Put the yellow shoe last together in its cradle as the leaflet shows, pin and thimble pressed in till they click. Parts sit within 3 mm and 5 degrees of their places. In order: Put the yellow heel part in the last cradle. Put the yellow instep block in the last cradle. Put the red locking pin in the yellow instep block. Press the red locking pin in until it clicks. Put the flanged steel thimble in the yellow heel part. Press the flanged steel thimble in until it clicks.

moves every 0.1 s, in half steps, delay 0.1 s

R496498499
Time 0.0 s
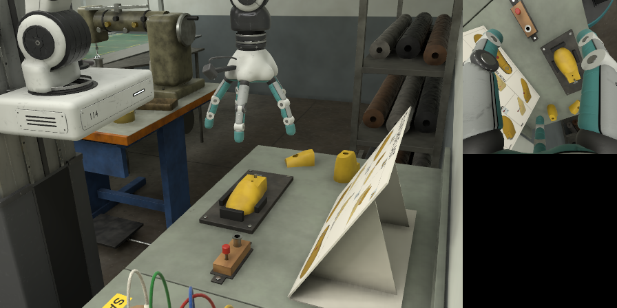C523 R508576471500600500533500594158t500410647i585472647m553573647r447573647l415472647e431448486

Ri502499499l498499499
Ri510497495l490497495
R498498498i519494489l481494489
Ri518494489l482494489
Ri516495489l484495489
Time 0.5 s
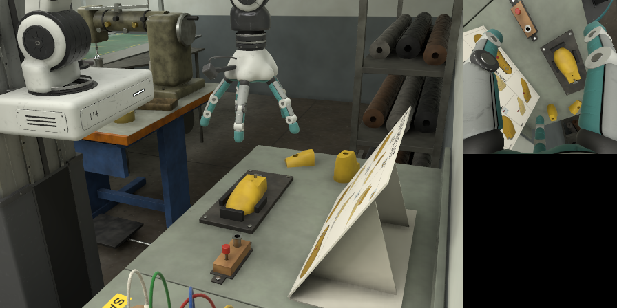C523 R508576471500600500533500594158t500410647i600467639m553573647r447573647l400467639e431448486

Ri512496490l488496490
hold
Ri505499496l495499496
hold
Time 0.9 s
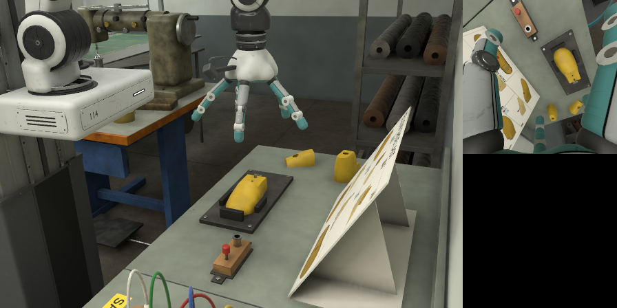C523 R508576471500600500533500594158t500410647i611464630m553573647r447573647l389464630e431448486

R508502510500502500500t500504500i501500500m498497500r502497500l499500500
R525506527500508500500t500507500m496494500r504494500
R542512547500524500500t500510500m494492500r506492500
R556516560500546498500t500511500m494491500r506491500
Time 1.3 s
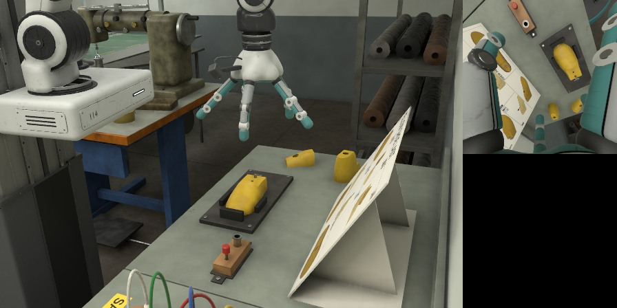C523 R512577476499600500538500593153t500415647i613463629m550568647r450568647l387463629e434449486

R556516560500560498500t500509500m494491500r506491500
R548512550500564500500t500507500m494491500r506491500
R541510542502566498500t500505500m493491500r507491500
R539510542502566498500t500505500m493491500r507491500
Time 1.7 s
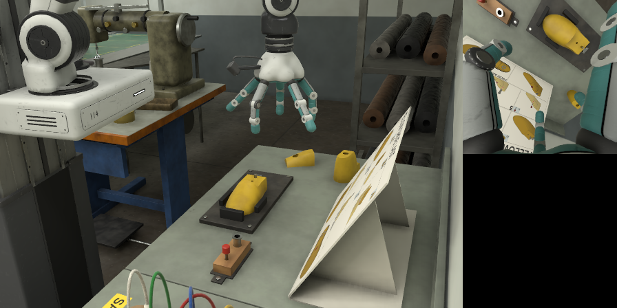C523 R524581488499600499575501567128t500427647i613464629m542558647r458558647l387464629e444453489

R539510542500566498500t500506500m493491500r507491500
R539510542500566498500t500507500m493491500r507491500
R539510540500566498500t500508500m493491500r507491500
R539510540500566500500t500508500m493491500r507491500
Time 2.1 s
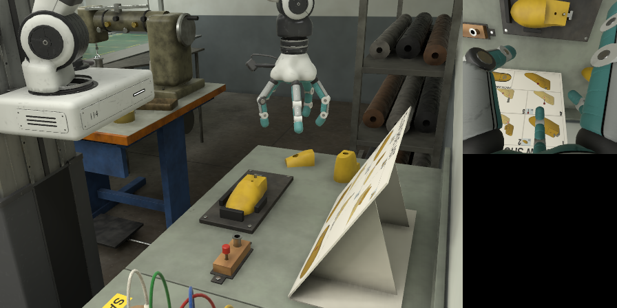C523 R533584498500600500598500522106t500434647i613464629m534547647r466547647l387464629e452457493

R539510542500566500500t500509500m493490500r507491500
R539510542500566498500t500509500m497496500r503496500
R537510542500566498500t500509500m497496500r503495500
R537510540502566498500t500509500m498497500
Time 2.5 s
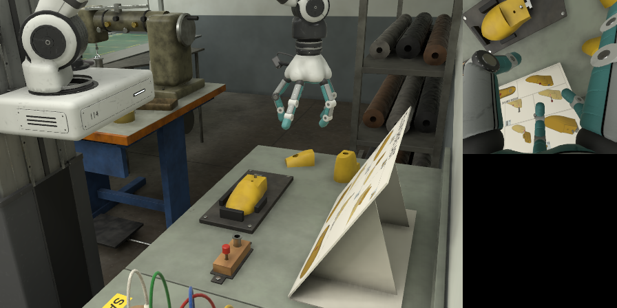C523 R543586507500600499596500471085t500445647i613464629m528539647r472539647l387464629e460463497

R539510540502566498500
R539510542500566498500t500506500
R539510542500566498500t500502499m499498499r501498499
R539508542500564498500t500509498i498500501m495493498r505493498l502500501
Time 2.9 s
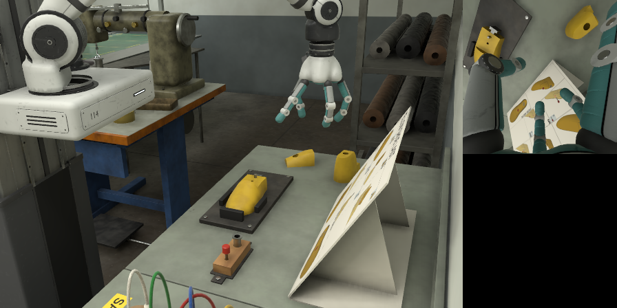C523 R552589517500600500569500428075t500453647i613464629m526536647r473536647l387464629e467470501

R539508540500564500500t500503500i500499500m500500499r501500500l500499500
R539510542500566500500i501500499m501501500l499500499
R539512542500566498500t500498501r498503501
R537512542500566498500
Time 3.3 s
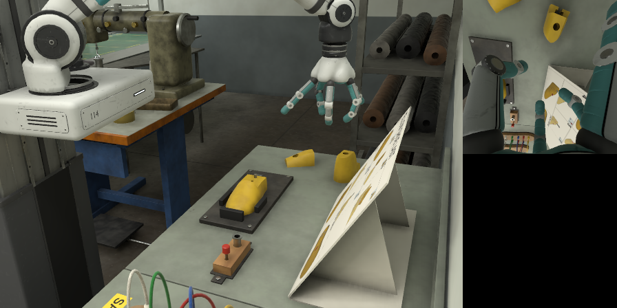C523 R561592527499600499526499403070t500457647i613463629m525534646r475535647l387463629e474478506

R537514540500566498500
R536520537500566498500
R534534537502566498500
R532548535502564498500
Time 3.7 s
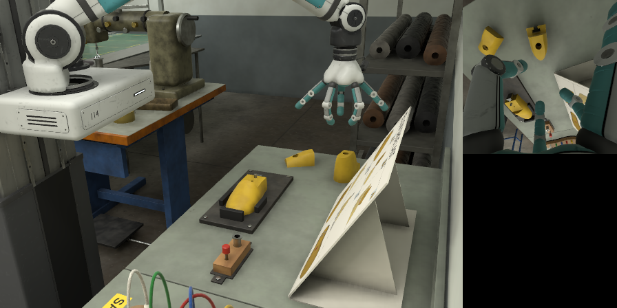C523 R570596536500600499475499403071t500456647i613464629m526535646r474535647l387464629e480489510

R525560527500554500500
R515568517500540500500
R507560507500524498500
R500544502
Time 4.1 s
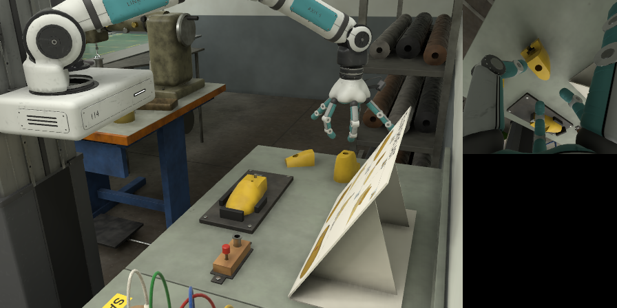C523 R575611541499600500442499419071t500456647i613464629m526535646r474535647l387464629e486504514

R496524499
R496508499
hold
hold
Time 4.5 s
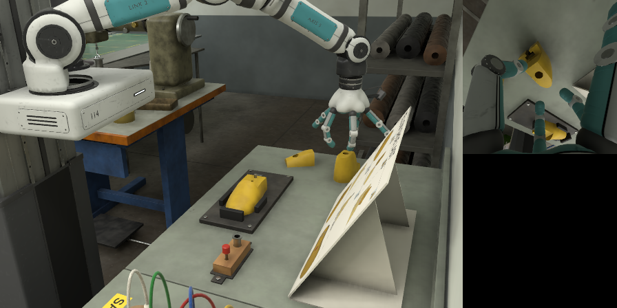C523 R576616541500600500440500420071t500456647i613464629m526535646r474535647l387464629e487508515

hold
hold
hold
R496494497
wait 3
R496508497t500502499r501499499
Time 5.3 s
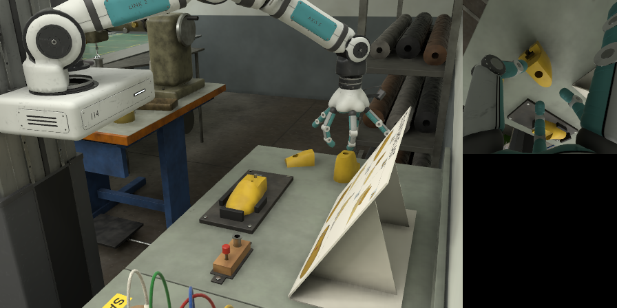C523 R575615541500600500441500420071t500456647i613464629m526535646r474535647l387464629e487508515

R494520497t500507498i498500502m497496499r504495498l502500502
R494532497500498500500t500502500i500499500m499500500r501499500l500499500
R496542497t500505499i499500501m497496499r503496499l501500501
R496542497t500497501i500500499m500501501r499502501l500500499
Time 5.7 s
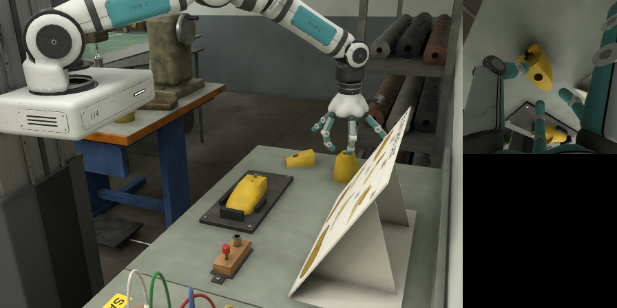C523 R575620541500600500441500419065t500461646i613463629m524533646r477532646l387463629e488510515

R496536499
R498522500500500498500t500497501m501501501r498502501
R498512500i504499497l496499497
Ri504499496l496499496
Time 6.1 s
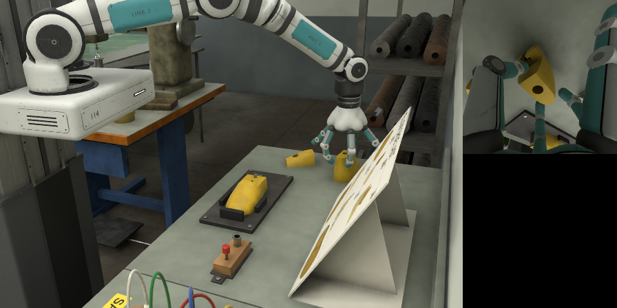C523 R575628541500600500441500419067t500458646i609464632m524534647r476534646l391464632e489516515

R496500497
Ri501500499l499500499
hold
Rt500502500m499498500r501498500
